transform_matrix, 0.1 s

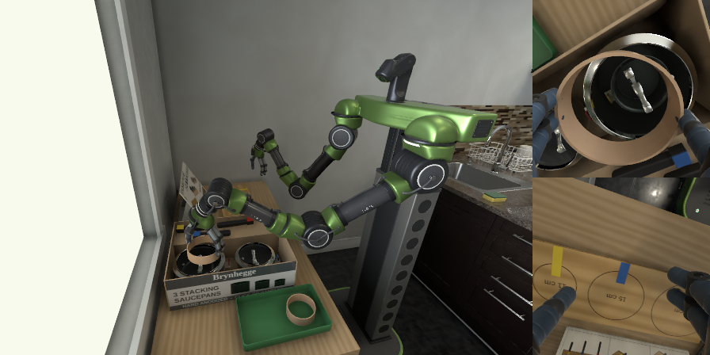R 419 -559 212, 0 0 -100, -38 93 0, 90, tips 0 -54 145, 12 53 147, -12 53 147. L 754 66 197, 1 0 -100, 82 -57 1, 111, tips 0 64 147, 12 -65 147, -12 -65 147. Base. Camera 730 784 768, -24 -88 -40, -97 25 3
right matrix: -0.926 -0.376 -0.001 0.419 -0.376 0.926 0.004 -0.559 0.000 0.005 -1.000 0.212; gripper: 0.090; thumb: 0.000 -0.054 0.145; index: 0.012 0.053 0.147; middle: -0.012 0.053 0.147
left matrix: 0.575 0.818 0.011 0.754 0.818 -0.575 -0.003 0.066 0.004 0.011 -1.000 0.197; gripper: 0.111; thumb: 0.000 0.064 0.147; index: 0.012 -0.065 0.147; middle: -0.012 -0.065 0.147
base: 0.000 0.000 0.000

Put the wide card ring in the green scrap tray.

right matrix: -0.926 -0.376 -0.002 0.419 -0.376 0.926 0.004 -0.558 0.000 0.004 -1.000 0.212; index: 0.012 0.053 0.146; middle: -0.012 0.053 0.146
left matrix: 0.596 0.803 -0.002 0.716 0.803 -0.596 0.000 0.119 -0.001 -0.001 -1.000 0.211; gripper: 0.096; thumb: 0.000 0.054 0.148; index: 0.012 -0.055 0.148; middle: -0.012 -0.057 0.148
